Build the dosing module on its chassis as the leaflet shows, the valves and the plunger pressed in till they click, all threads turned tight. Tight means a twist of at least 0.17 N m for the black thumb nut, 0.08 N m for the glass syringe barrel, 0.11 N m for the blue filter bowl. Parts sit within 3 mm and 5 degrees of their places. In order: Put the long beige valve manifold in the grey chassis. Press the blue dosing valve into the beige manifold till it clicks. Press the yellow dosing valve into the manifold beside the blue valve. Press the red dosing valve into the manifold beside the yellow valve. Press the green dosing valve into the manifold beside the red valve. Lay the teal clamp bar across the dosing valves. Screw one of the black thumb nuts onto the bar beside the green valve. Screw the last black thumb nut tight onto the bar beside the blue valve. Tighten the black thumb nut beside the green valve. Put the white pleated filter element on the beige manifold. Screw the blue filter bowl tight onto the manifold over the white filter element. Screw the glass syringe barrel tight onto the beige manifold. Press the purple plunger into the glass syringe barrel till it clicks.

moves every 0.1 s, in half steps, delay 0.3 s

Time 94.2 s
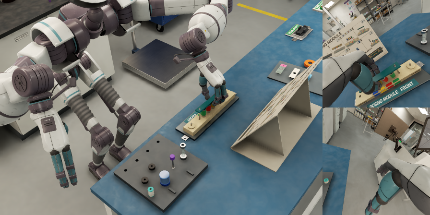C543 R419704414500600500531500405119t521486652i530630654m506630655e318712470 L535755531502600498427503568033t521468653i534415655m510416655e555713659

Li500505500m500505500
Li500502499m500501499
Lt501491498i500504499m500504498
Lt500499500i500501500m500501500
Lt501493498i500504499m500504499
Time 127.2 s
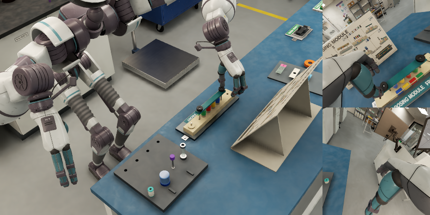C543 R419704414500600500531500405119t521486652i530630654m506630655e318712470 L555751538499600500433500574045t513479653i534414655m509414654e550687674

L458500507500490500500t513495501
L467502525500490500500t511503502
L487504540500490500500t507509503
L505504544502490500500t502513503
L525504537502490500500t496514503e497502528
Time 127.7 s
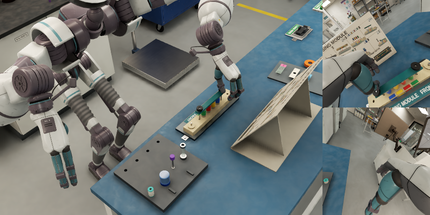C543 R418705414500600500531500405119t521486652i530630654m506630655e318712470 L548751537500600499428501569024t526458651i534414655m509414654e550684669

L537508523502490500500t491515502e498500514
L546510505502490500500t486511501
L542514487502490500500t485502500
L527516471502490500500t487493499
L505514462500490498500t493488499
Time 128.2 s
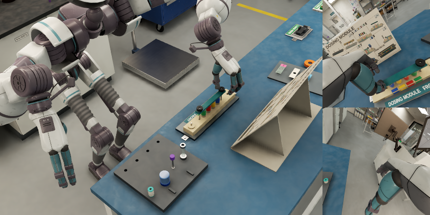C543 R418704414501600500531500405119t521486652i530630654m506630655e318712470 L552750543500600499422500563048t529482654i534414655m509414654e549684674

L483512467500490498500t501485499
L467510479500490498500t509486500e499488466
L460510499500490498500t513491501e498490484
L460510515498490498500e498494500
L473510529500488500500t515509504e500500516
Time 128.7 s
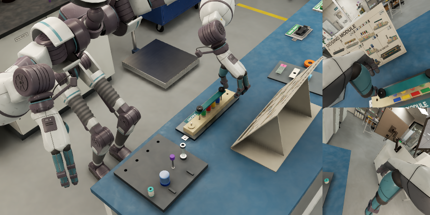C543 R419704414500600500531500405119t521486652i530630654m506630655e318712470 L554750537499600500418499557033t504467650i534414655m509414654e550683666

L493510540500488500500t513516505e499504528
L513510540500488500500t510523506e499506528
L527512533502490502500t504529507e499506522
L538514515504490502500t495533506
L542516495504490502500t493535506
